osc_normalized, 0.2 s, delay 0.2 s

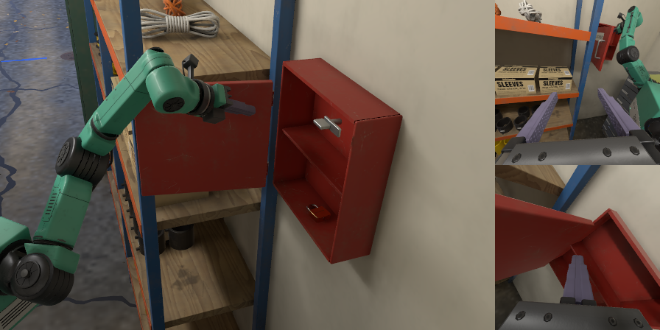R 481 -448 1559, 83 -35 -44, -4 -81 58, 0. L 336 305 1435, 44 -87 -24, -84 -49 23, 80. Camera -383 -819 2009, 78 33 -53, 41 -91 4

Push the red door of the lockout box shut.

[0.074, 0.279, 0.141, -0.228, 0.124, 0.225, 1.00, -0.002, -0.001, 0.001, 0.000, 0.000, 0.000, -1.00]
